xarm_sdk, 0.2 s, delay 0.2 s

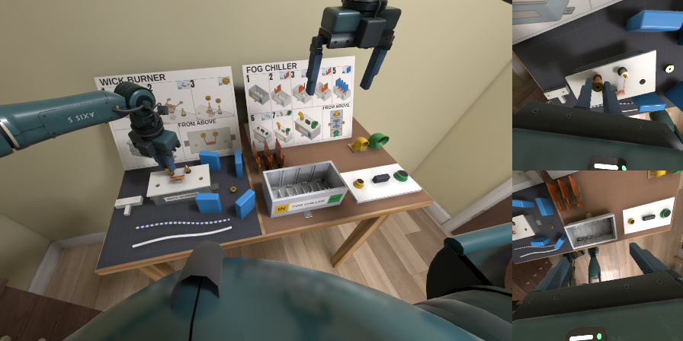R 458 -262 345, -1 0 -100, 0 -100 0, 110. L 552 152 103, 0 0 -100, -51 -86 0, 20. Base. Camera 106 -17 527, 66 -14 -74, -21 -98 0
right.set_servo_cartesian([457.8, -261.7, 345.2, -179.8, 0.4, -0.1])
right.set_gripper_position(850)
left.set_servo_cartesian([552.4, 152.2, 103.0, 179.9, 0.0, -30.5])
left.set_gripper_position(151)
base.move(0.0, 0.0, 0.0)

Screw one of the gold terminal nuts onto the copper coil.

right.set_servo_cartesian([458.0, -261.4, 345.2, -179.9, 0.5, -0.1])
left.set_servo_cartesian([552.4, 152.2, 101.3, 179.9, 0.0, 9.9])
left.set_gripper_position(267)
